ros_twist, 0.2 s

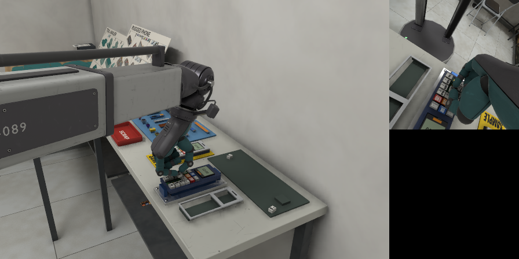R 609 113 47, 20 -18 -96, -92 29 -25, 0, tips 17 37 104, 19 57 104, 6 36 85, -9 31 76, -18 32 68. Base. Camera 176 -379 479, 63 64 -43, 72 -70 1

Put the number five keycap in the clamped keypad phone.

twist: {linear: {x: -0.008, y: 0.000, z: -0.005}, angular: {x: -0.03, y: 0.01, z: 0.05}}
gripper: {position: 0.000}
thumb: {thumb_x: 0.007, thumb_y: -0.001, thumb_z: 0.001}
index: {index_x: 0.000, index_y: 0.000, index_z: 0.000}
middle: {middle_x: 0.000, middle_y: 0.000, middle_z: 0.000}
ring: {ring_x: 0.000, ring_y: 0.000, ring_z: 0.000}
little: {little_x: 0.000, little_y: 0.000, little_z: 0.000}
cmd_vel: {linear: {x: 0.000, y: 0.000}, angular: {z: 0.00}}
